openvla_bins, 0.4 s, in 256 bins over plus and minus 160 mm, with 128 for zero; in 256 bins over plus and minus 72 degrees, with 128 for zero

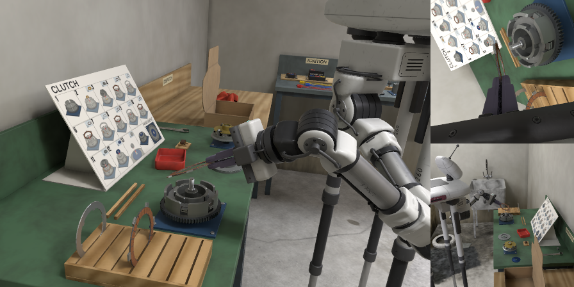R -3 37 731, -79 25 56, 32 95 4, 2. Base. Camera 424, 6 -94 -35

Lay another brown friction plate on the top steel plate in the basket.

124 149 155 145 135 149 0 128 128 128
